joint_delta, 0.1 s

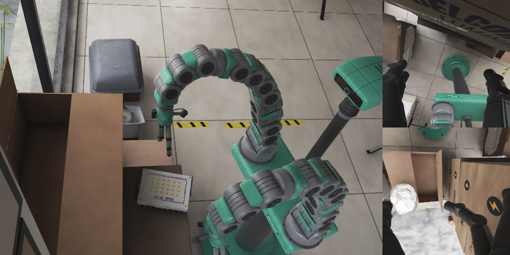R joints 2 6 3 13 6 35 -79, 571 -214 1206, 6 18 -98, 22 96 19, 126, tips 0 -96 132, 12 94 136, -12 3 143. L joints 2 6 -1 15 3 34 89, 559 214 1161, 0 0 -100, 0 -100 0, 126, tips 0 75 145, 12 -74 147, -12 -74 147. Camera 962 551 2471, -33 -49 -81, -91 39 14

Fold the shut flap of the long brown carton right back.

R502502533482547508630500t500500500i500501500m500500500
